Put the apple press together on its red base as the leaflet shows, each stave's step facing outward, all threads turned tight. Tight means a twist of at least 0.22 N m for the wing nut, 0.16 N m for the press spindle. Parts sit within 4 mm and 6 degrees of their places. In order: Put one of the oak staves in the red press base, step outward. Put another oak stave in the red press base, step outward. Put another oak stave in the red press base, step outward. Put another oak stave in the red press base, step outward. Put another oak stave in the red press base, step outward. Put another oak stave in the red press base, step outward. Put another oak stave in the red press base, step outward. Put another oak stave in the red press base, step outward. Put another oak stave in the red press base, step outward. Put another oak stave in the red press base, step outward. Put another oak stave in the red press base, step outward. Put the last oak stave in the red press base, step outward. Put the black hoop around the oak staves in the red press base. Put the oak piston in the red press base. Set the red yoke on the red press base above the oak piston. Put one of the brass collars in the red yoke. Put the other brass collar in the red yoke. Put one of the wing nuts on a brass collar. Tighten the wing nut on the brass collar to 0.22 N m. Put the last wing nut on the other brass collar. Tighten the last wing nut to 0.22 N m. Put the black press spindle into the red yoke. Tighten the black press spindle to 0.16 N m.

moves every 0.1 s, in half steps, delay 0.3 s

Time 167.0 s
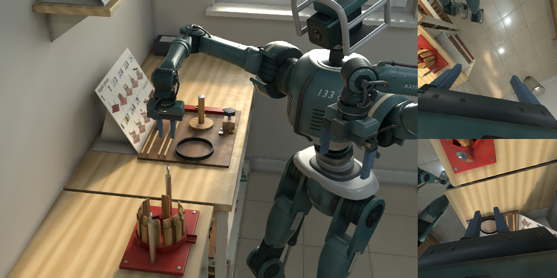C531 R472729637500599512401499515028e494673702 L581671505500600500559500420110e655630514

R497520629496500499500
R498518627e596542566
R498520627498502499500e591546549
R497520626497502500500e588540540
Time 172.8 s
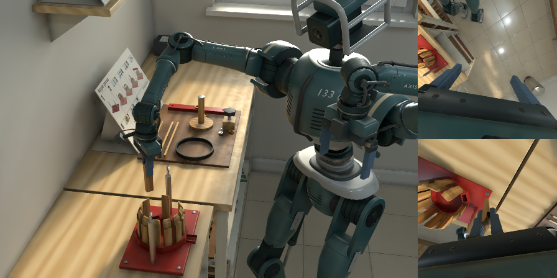C531 R460749602499600500455500589013e481670666 L581671505500600500559500420110e655630514

R505542484
R500530497
R500512500
hold
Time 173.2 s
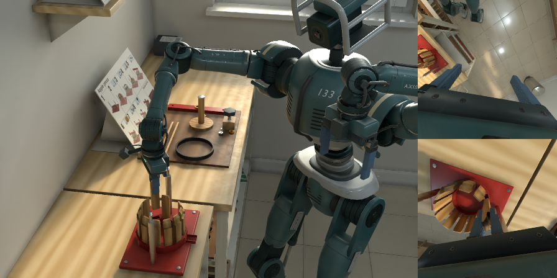C531 R464755589500600500464499593013e480674656 L581671505500600500559500420110e655630514

hold
R499500502
hold
hold
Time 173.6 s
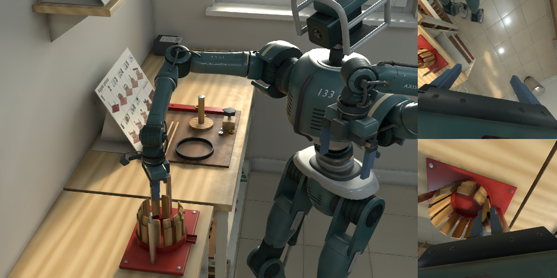C531 R464758588500600500463500593013e480674656 L581671505500600500559500420110e655630514

hold
R498508499499502502500
R497518500
R497526500
R497528500
R500530500
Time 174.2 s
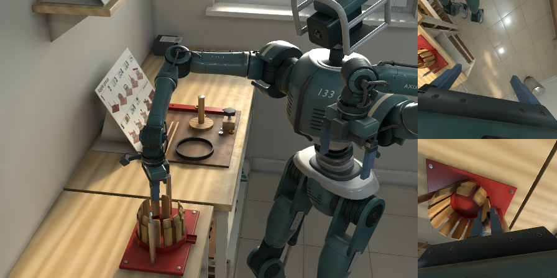C531 R464760589499600500464500593013e480675656 L581671505500600500559500420110e655630514

R500528500
R500520500
R500512500500500500515
hold
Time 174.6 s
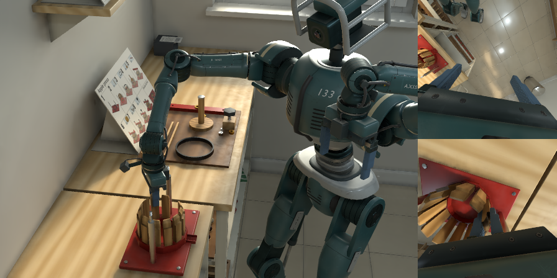C531 R464766589499600500464500593013e480678654 L581671505500600500559500420110e655630514

hold
hold
hold
hold
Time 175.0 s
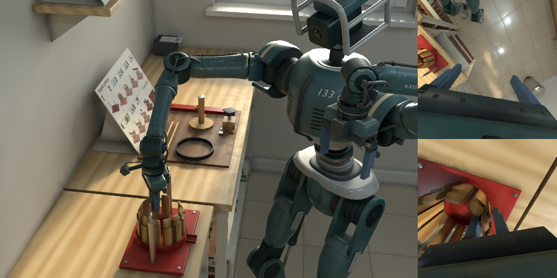C531 R464767589499600500464500593028e480679654 L581671505500600500559500420110e655630514

R500472500e500480503
R502444501
R501424506
R499422517500498500500
R494438544500492500500
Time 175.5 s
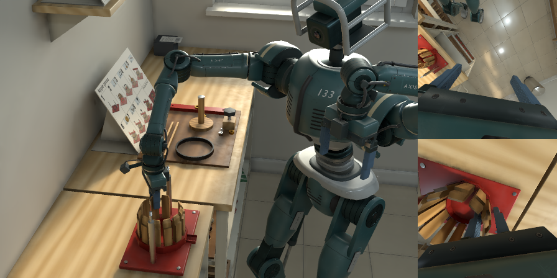C531 R464761588499600500464500593028e480676655 L581671505500600500559500420110e654630514

R493460575501486498500
R493480605501480498500
R492492622500476500500
R492498630500476500500e533504616
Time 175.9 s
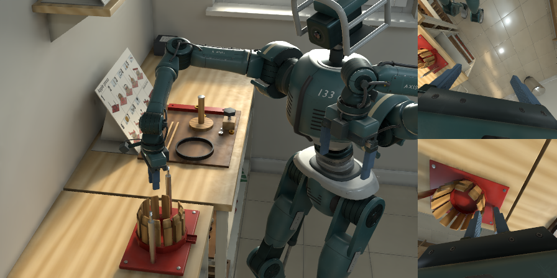C531 R463748597499600499459500591028e481670667 L581671505500600500559500420110e655630514

R492498630503476500500
R492496630503474500500
R492498630501474498500
R492498630501474498500
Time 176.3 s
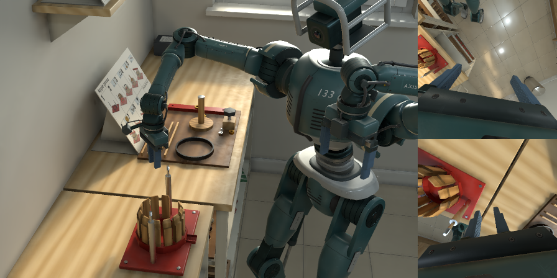C531 R462747624499600499444500583028e488670691 L581671505500600500559500420110e655630514

R492498630501476498500
R492498630500476500500
R492498630502474501500
R492498630503474500500
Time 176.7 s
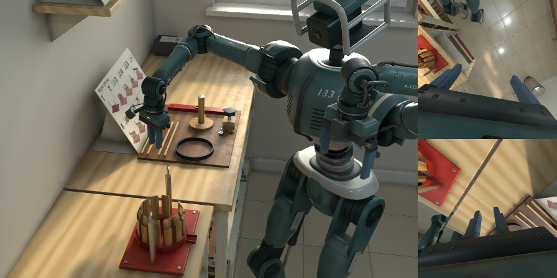C531 R460747652500600499429500571028e502678713 L581671505500600500559500420110e655630514

R492496630501474498500e568540542
R492498630501476498500e564540534
R492498630502476501500
R490498631502474501500
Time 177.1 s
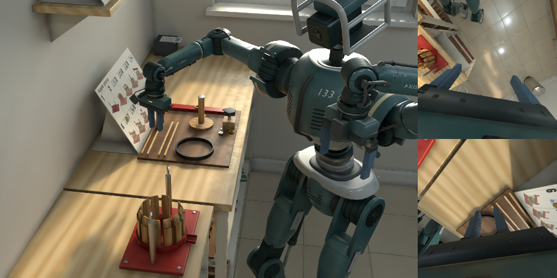C531 R459746679500600499417500556028e518686725 L581671505500600500559500420110e655630514

R492498630501474498500
R490496628501474498500e524510508
R490496628502474501500e516510505
R490496628502474501500e506502502
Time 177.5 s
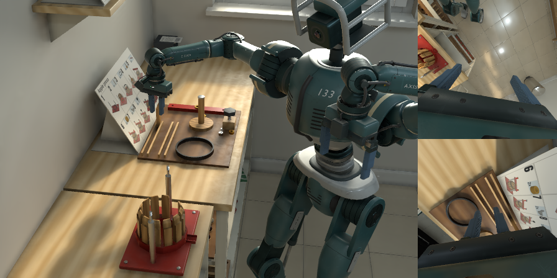C531 R457746707500600499408500540028e529690730 L581671505500600500559500420110e655630514

R492500622503476500500e496494499
R492512600503480500500e488494496
R493526572502486501500
R492538540502492501500
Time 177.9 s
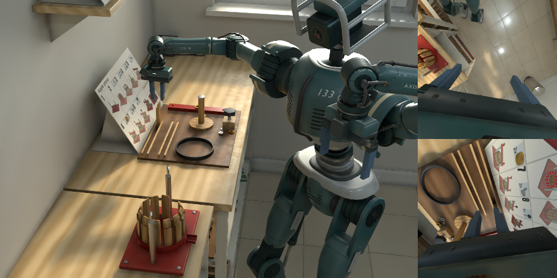C531 R456745734500600499403500523028e531691730 L581671505500600500559500420110e655630514

R496542515
R498528503
hold
R498502499
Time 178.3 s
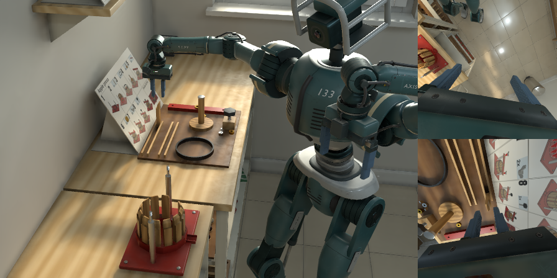C531 R455753744500600500401500516028e528691729 L581671505500600500559500420110e655630514

hold
hold
hold
R499516502499498502500
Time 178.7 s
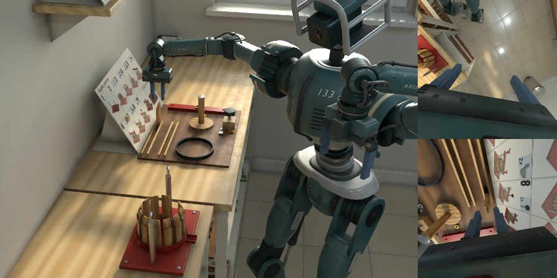C531 R455754744500600500401500516028e528691729 L581671505500600500559500420110e655630514

R499536502499498504500
R499548502e501512498
R500550500499500502500e495512496
R498544499e492510494
R500536500499500502472
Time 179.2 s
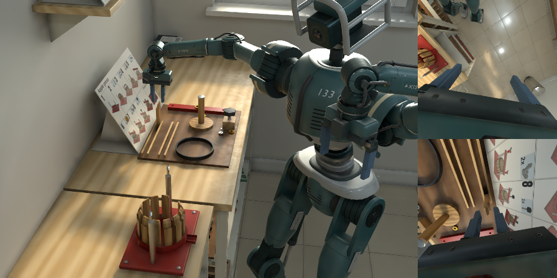C531 R455759744498600500401498515028e528692729 L581671505500600500559500420110e655630514

R499524502
R500512500
hold
hold
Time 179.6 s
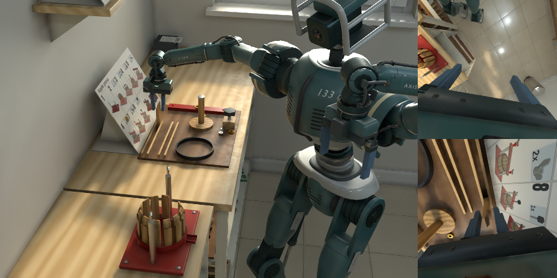C531 R455768744498600499401498515023e526693728 L581671505500600500559500420110e655630514

hold
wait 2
R500474500
R502450494500502500500
R507442470500510500500
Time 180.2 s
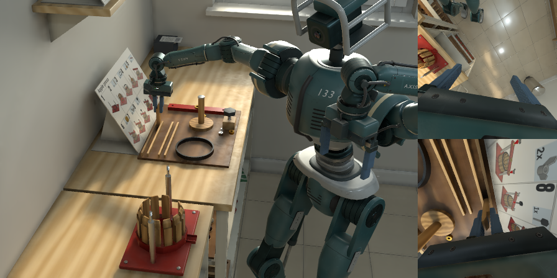C531 R455769744497600499401498515013e526693728 L581671505500600500559500420110e655630514

R514452445501520498500e534504511
R522466416501532498500e534506511
R528480391498542499500e531510509
R531488377498546499500e519508505
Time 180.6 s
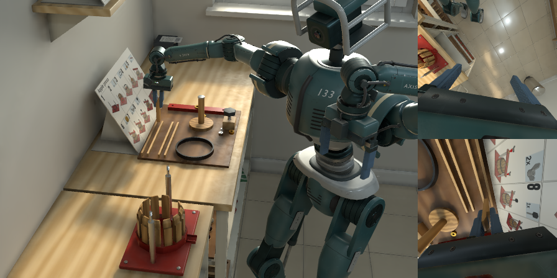C531 R456759740497600499402497520013e531693730 L581671505500600500559500420110e655630514

R532488373498548499500e507508500
R533488371498548499500e494500498
R532490373498548499500e485496496
R534490373498548499500e472496491
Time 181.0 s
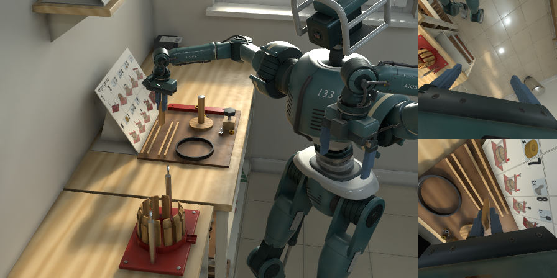C531 R461755717497600501413497549013e536694732 L581671505500600500559500420110e655630514

R533488371498550499500e461492488
R533488371498550499500e446484482
R532488373498548499500e433466476
R532488373497548498500e421452468
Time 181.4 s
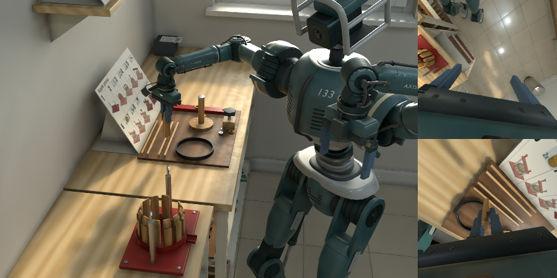C531 R468752691498600501435497576013e531693730 L581671505500600500559500420110e655630514

R533490371497548498500
R533490371498548499500
R533488371498548499500
R533488371498550499500
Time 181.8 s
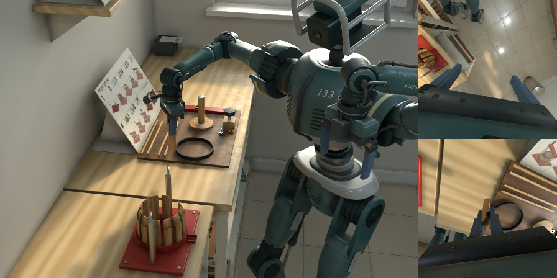C531 R475749664499600501466498594013e515685723 L581671505500600500559500420110e655630514

R533488371498550499500
R528488371498548499500
R521488370498548499500
R508488370497550500500
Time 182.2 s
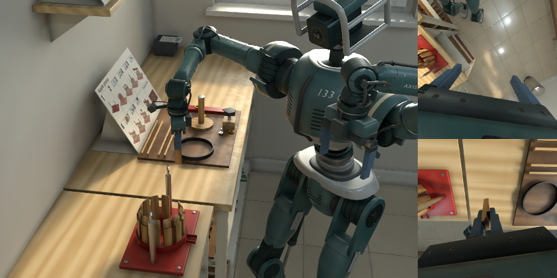C531 R482747637500600501501499600013e496675705 L581671505500600500559500420110e655630514

R496488371497550500500e459474373
R485494375497548500500
R479504383497544500500
R481532410497534500500
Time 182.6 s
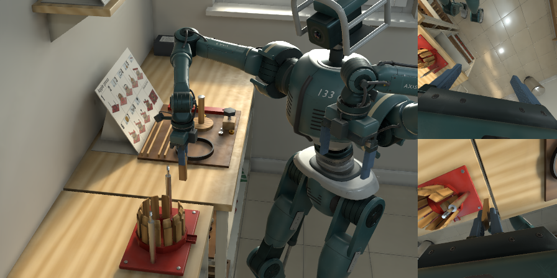C531 R485744610500600501535499594013e483669678 L581671505500600500559500420110e655630514

R483556439499524502500
R489564471499512502500
R494554491
R497532500
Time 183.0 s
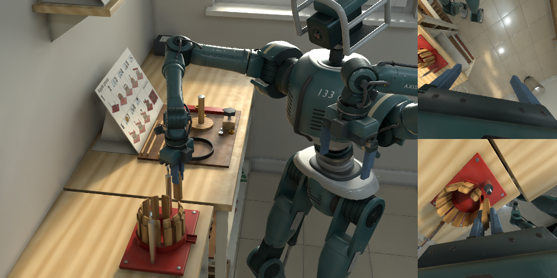C531 R481748588501600500560500580013e480671658 L581671505500600500559500420110e655630514

R499512502500500500500
hold
hold
hold
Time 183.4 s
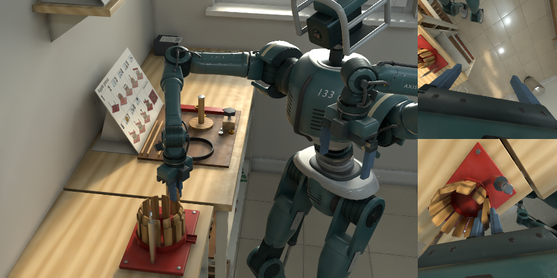C531 R480757586500600499563500578013e480675656 L581671505500600500559500420110e655630514

R497510500502500501500
R497522500
R498532499502500501500
R498534499
R500532500e500510490
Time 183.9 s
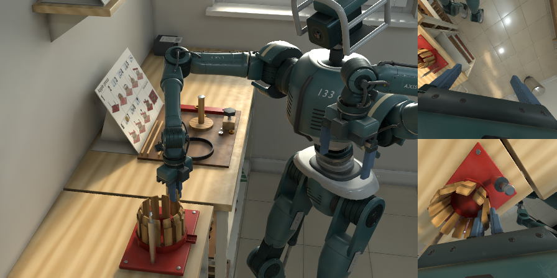C531 R480759586500600500563500578013e480676655 L581671505500600500559500420110e655630514

R500530500
R498520499
R498512499500500500515
hold
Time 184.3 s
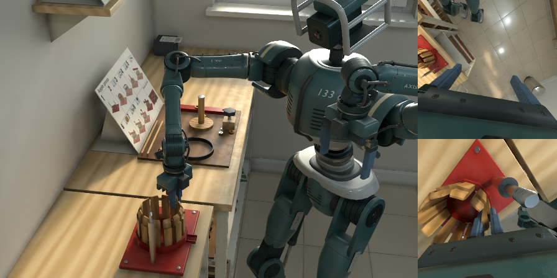C531 R480765586499600501563500578013e480679653 L581671505500600500559500420110e655630514

hold
hold
hold
hold
